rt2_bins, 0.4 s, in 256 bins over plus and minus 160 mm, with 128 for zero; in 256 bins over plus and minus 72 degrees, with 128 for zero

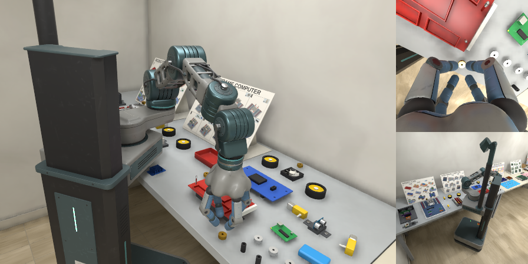R -153 -416 66, 3 0 -100, -76 -64 -2, 29, tips 0 -24 157, 24 0 158, 0 24 157, -24 0 157. Base. Camera -762 -521 558, 88 27 -39, 32 -95 5

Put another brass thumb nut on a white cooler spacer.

0 128 128 96 128 128 128 209 128 128 128 128 128 128 128 128 128 128 128 128 128 128 128
